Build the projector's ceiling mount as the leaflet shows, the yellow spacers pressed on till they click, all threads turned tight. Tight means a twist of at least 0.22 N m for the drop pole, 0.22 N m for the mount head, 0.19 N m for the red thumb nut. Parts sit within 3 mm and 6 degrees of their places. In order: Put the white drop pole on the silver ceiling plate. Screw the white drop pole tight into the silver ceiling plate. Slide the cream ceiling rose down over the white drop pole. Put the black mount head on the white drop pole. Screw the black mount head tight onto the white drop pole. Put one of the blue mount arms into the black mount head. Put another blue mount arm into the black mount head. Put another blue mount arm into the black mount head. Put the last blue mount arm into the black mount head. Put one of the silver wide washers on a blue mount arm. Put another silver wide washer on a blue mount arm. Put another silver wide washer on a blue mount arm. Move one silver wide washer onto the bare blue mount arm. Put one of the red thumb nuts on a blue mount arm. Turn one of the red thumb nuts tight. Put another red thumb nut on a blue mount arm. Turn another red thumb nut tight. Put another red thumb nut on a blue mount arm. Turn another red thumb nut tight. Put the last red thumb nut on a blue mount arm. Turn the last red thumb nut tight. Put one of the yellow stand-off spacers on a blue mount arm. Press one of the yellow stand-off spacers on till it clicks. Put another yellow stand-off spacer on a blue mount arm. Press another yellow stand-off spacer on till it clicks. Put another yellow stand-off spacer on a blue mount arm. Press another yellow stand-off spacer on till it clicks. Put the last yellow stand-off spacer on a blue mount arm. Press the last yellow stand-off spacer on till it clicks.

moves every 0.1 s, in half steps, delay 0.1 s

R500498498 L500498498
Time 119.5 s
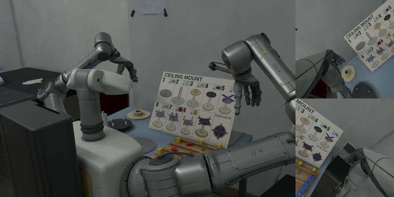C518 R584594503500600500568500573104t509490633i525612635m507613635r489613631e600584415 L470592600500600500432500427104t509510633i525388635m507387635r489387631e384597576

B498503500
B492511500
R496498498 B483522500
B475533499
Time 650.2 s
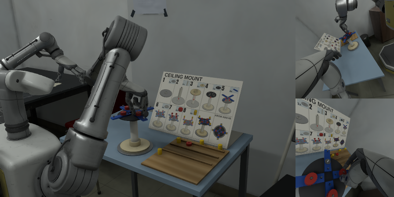C518 R486607534500600500599500489007t516535633i519568635m507548568r488547560e484523456 L398594608500600500407500537104t506535618i525364618m507363618r488362614e315577570

R500498498500518500500
R500498496500516500500
R500498496500512500500
hold
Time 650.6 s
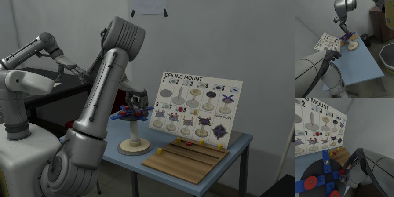C518 R486607534500600500598500482007t516535633i519568635m507548568r488547560e483523458 L398594608500600500407500537104t506535618i525364618m507363618r488362614e315577570

hold
hold
Rt510541477i508461479
Rt510541477
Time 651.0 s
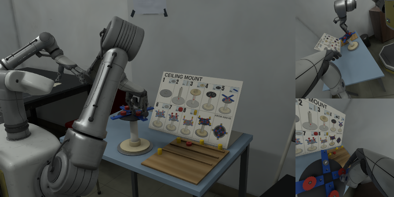C518 R486607533500600500598500480006t516536633i517567634m507548568r488547560e482523458 L398594608500600500407500537104t506535618i525364618m507363618r488362614e315577570

Rt510541477
Rt510541477
Rt508532485i506469486
R502498502t503512497i502489497
R502496502t500499500i500501500
hold
R500494500502498500500t500501499i500501500
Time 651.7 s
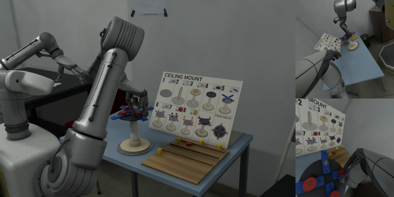C518 R486607534500600500598500479010t516533634i517569635m507548568r488547560e482524458 L398594608500600500407500537104t506535618i525364618m507363618r488362614e315578570

R500492498502474500500t500501499
R500490498502446500500t500499499i500502499e533496463
R500494496500422500500t499495500i500504500m500499503r500499503e555500447
R500496496500408500500t499494500i500506500m500499506r501497507
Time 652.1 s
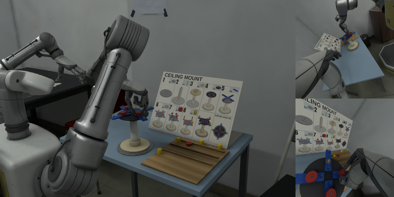C518 R486606534500600500600500504012t516532633i516571634m507548568r488547560e486523454 L398594608500600499407500537104t506535618i525364618m507363618r488362614e315578570

R500502498500398502500t499496501i500504501m500500506r501497507
R500504498502398502500i500501501m500500507r500498506e594536430
R500506496502410500500t500500501i500499501m500500506r500499504
R498502496502430500500i500498500m500499504r500500503
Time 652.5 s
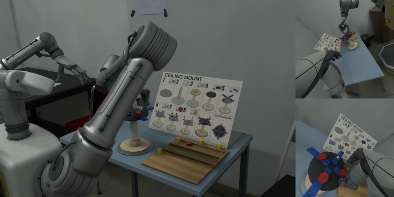C518 R486607534500600500569500573019t515527634i516576636m507547577r489543569e506529437 L398594608500600500407500537104t506535618i525364618m507363618r488362614e315578570

R498500498502458502500m500500502
R500500498502484502500m500500502
hold
hold
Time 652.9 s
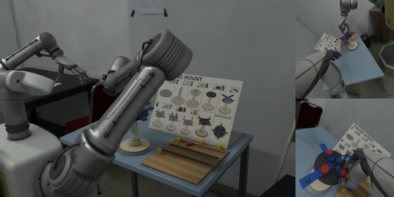C518 R486607534500600500554500584018t515527634i517575635m507547580r489544571e511532434 L398594608500600500407500537104t506535618i525364618m507363618r488362614e315578570

hold
hold
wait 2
Rt501504500i500497500
Rt501505500i500495500
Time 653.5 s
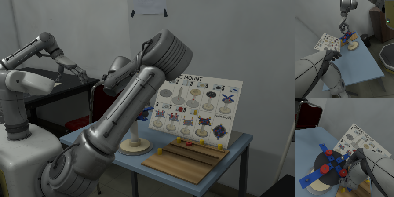C518 R486607534500600500554500584018t515527634i517575635m507547580r489544571e511532434 L398594608500600500407500537104t506535618i525364618m507363618r488362614e315578570

R502498498t501505500i500495500
Rt501504500i500495500
Rt501504500i500494500
Rt500501499i500498499
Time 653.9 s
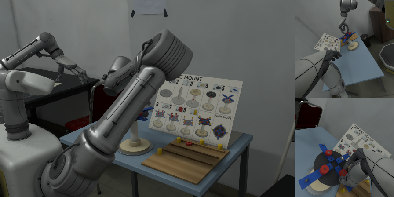C518 R486607534500600500554500584010t516532634i517570636m507547580r489544571e511532434 L398594608500600500407500537104t506535618i525364618m507363618r488362614e315578570

Rt502517494i503482494m500500498r500500499
Rt504534485i506467484m500500496r500500497
Rt506544478i509458476
Rt505543478m500500497r500500497
Rt505543477i508458476m500500497r500500497
